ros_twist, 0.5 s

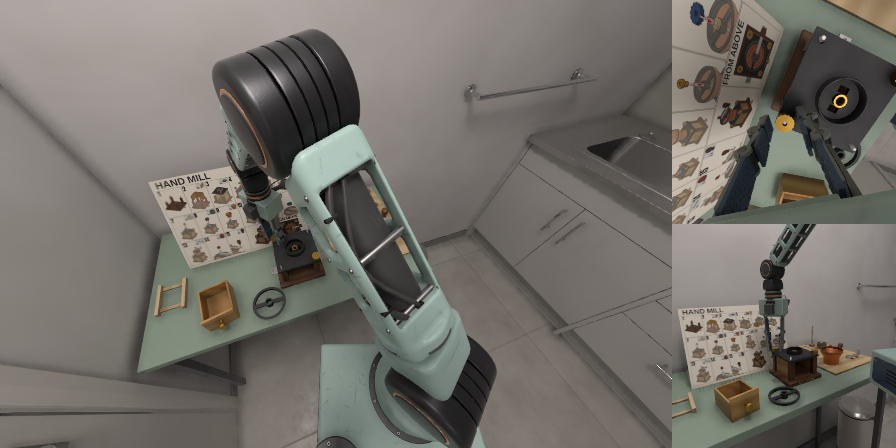R 426 332 117, 0 -1 -100, -54 -84 1, 36. Base. Camera -3 135 690, 64 0 -77, 0 -100 0

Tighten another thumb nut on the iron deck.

twist: {linear: {x: 0.000, y: 0.003, z: -0.001}, angular: {x: 0.01, y: 0.01, z: 2.10}}
gripper: {position: 0.036}
cmd_vel: {linear: {x: 0.000, y: 0.000}, angular: {z: 0.000}}
